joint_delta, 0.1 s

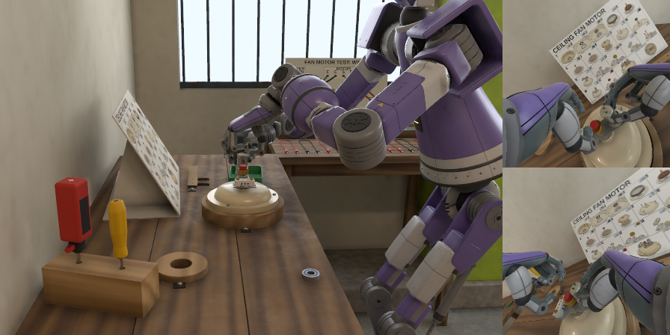R joints 44 39 -45 109 -142 22 -99, 502 -2 135, 9 92 -37, 99 -10 0, 17, tips 15 28 124, 24 61 125, 6 60 125, -10 43 55. L joints 76 31 -63 117 27 -94 66, 502 57 153, 3 0 -100, -100 1 -3, 18, tips 16 -24 106, 17 -70 108, 7 -44 75, -10 -41 66. Torso joints 457. Base. Camera 575 1310 509, -7 -95 -29, -100 7 1

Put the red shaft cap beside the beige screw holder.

R500499500499499500500485t501508498i499493498m500498499r500500500 L493500496492491511500499t500500500i500500499m500500500r500500500 B500500500
